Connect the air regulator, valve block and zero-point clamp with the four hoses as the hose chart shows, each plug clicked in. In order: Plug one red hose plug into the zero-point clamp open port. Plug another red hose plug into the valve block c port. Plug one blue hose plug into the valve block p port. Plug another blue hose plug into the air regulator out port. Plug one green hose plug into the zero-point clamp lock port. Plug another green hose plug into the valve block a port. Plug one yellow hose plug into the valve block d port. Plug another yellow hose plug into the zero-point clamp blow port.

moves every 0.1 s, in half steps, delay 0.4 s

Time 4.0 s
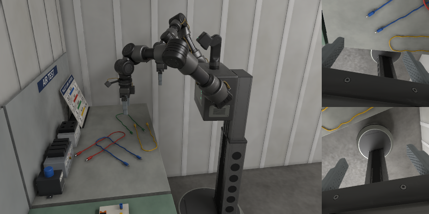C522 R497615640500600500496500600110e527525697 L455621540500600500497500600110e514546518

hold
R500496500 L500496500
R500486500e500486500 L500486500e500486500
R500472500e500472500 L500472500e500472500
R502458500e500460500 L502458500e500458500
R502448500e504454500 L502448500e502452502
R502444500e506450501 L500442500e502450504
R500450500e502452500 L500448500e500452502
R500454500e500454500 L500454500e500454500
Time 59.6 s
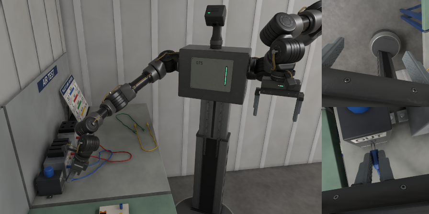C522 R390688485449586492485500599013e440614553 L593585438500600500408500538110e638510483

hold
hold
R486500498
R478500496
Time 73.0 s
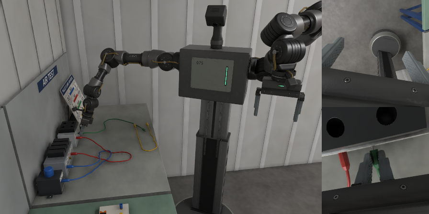C522 R370688601464593494484500599013e420574635 L594585438500600500408500538110e638510483

R478502498496502516500
R478502498496502516500
hold
R482500498
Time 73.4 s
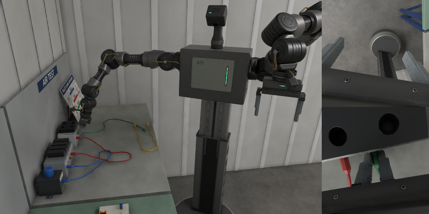C522 R368688600464593494484500599013e419576635 L594585438500600500408500538110e638510483

R494500499500500502500
R504500500500500498500
R506498501
R504500500500500498500
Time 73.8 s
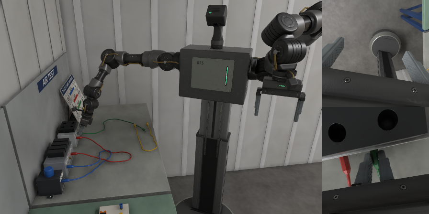C522 R368689600459591494485500599013e420576635 L594585438500600500408500538110e638510483

hold
hold
hold
hold
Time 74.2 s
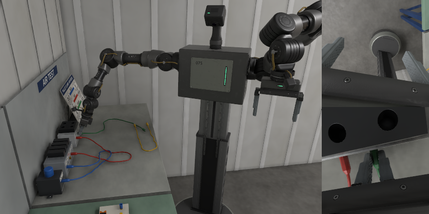C522 R368689600460592494485500599013e420574635 L593585438500600500408500538110e638510483

R504500500500500498515
hold
hold
hold
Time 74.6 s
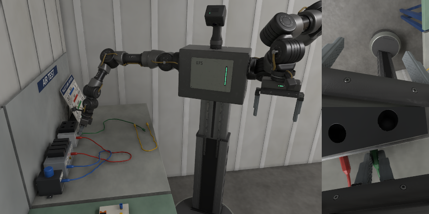C522 R368689600460592494485500599013e419575635 L593585438500600500408500538110e638510483

R500498500
hold
R510484503
R531460510
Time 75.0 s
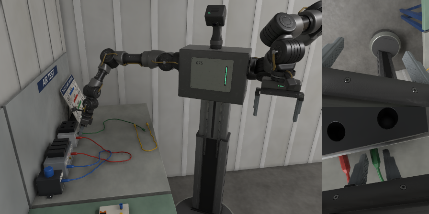C522 R369689601461592494485500599028e420575635 L593585438500600500408500538110e638510483

R549446516500492500500
R556452518500476500500
R560466521500464500500
R562474523500458500500
R566480526500458500500
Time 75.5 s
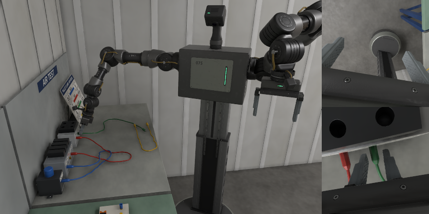C522 R371685601461592494485500599028e420570636 L593585438500600500408500538110e638510483

R569482528500458500500
R573486528498458498500
R577486529498458498500
R581490531500458500500
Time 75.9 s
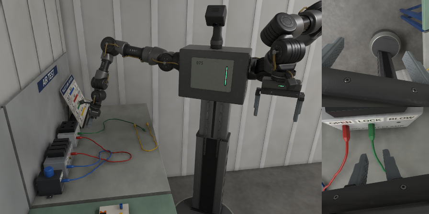C522 R383677605463592486465500594028e422555637 L594585438500600500408500538110e638510483

R585494534500458500500
R585496534500458500500
R587498534500458500500
R589500534500458500500
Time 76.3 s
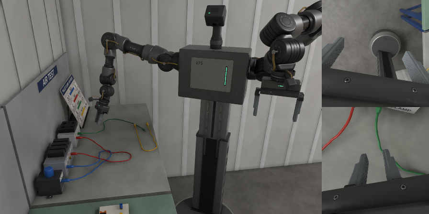C522 R397674611469592476439500579028e424548637 L593585438500600500408500538110e638510483

R589504534500458498500
R587506534500458498500
R585508532500458500500
R583510532498458500500
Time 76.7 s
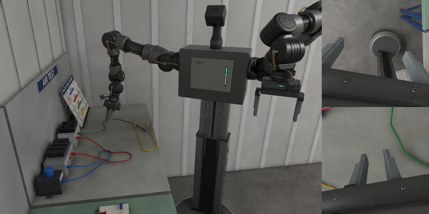C522 R414673618477592468419499559028e424547638 L593585438500600500408500538110e638510483

R581512531500458498500
R577512531500458500500
R575514529500458500500
R571516526500458500500
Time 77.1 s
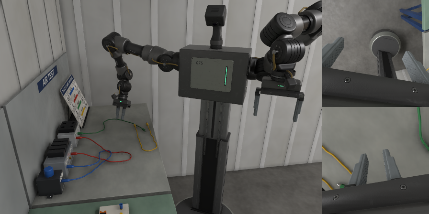C522 R431674625487592463406500533028e424551639 L593585438500600500408500538110e638510483

R564518523500458500500
R558520521500458500500
R552522520500458498500
R545522515500458498500
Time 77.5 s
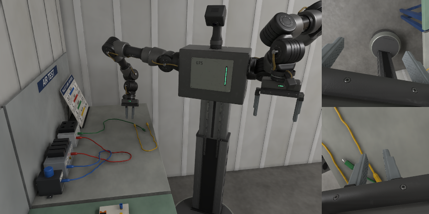C522 R447676631498592461400500505028e423559641 L593585438500600500408500538110e638510483

R537522512500460500500
R529524507500460500500
R522526504502458500500
R510520501502466500500
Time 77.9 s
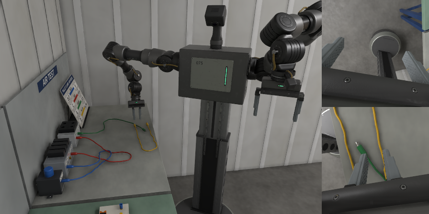C522 R459680635510592462403500475028e422566642 L593585438500600500408500538110e638510483

R504510500
hold
R500500500500500500500
hold
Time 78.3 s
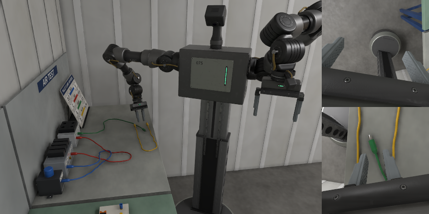C522 R465685637520592466414500449028e422569642 L593585438500600500408500538110e638510483

R502504498
R509524491
R514546483
R516554482
R512546485
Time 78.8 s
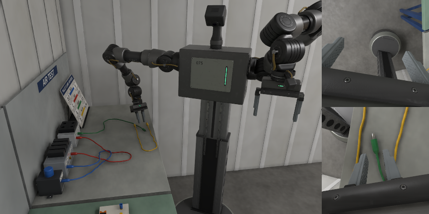C522 R466686637522592468418500443028e422569642 L593585438500600500408500538110e638510483

R509532489
R505522493
R503512494
hold
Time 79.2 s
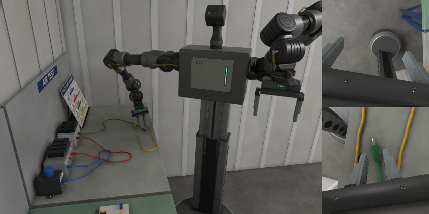C522 R468695634522592468418500443028e423577642 L593585438500600500408500538110e638510483

hold
R502500500498500500472
hold
hold
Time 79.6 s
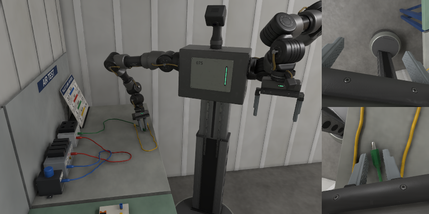C522 R469699633522592468418500443028e423582642 L593585438500600500408500538110e638510483

hold
hold
hold
hold
